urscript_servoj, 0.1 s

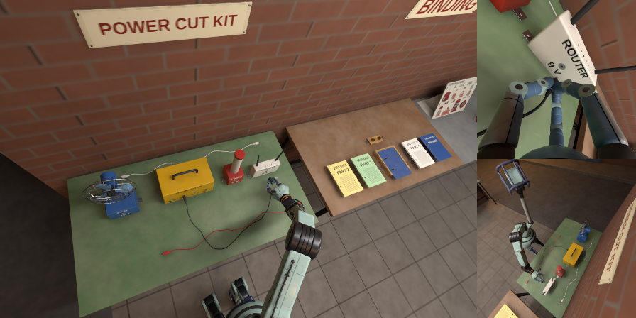R joints 49 43 102 -58 -46 96, 512 -423 71, 86 -14 -50, 8 -91 40, 2, tips 0 -14 146, 0 0 140, -11 7 146. Torso joints 240. Base. Camera 232 159 1256, 35 -35 -87, -45 -88 17
servoj([0.8546, 0.7480, 1.7754, -1.0106, -0.7969, 1.6710])
rq_move(251)
set_thumb([0.000, -0.014, 0.146])
set_index([0.000, 0.000, 0.140])
set_middle([-0.011, 0.007, 0.146])
set_torso([0.240])
set_base([0.000, 0.000, 0.0000])

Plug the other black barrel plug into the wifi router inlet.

servoj([0.8593, 0.8127, 1.6713, -1.1221, -0.8291, 1.7401])
rq_move(225)
set_thumb([-0.001, 0.011, 0.130])
set_index([-0.013, -0.007, 0.128])
set_middle([0.016, -0.017, 0.120])
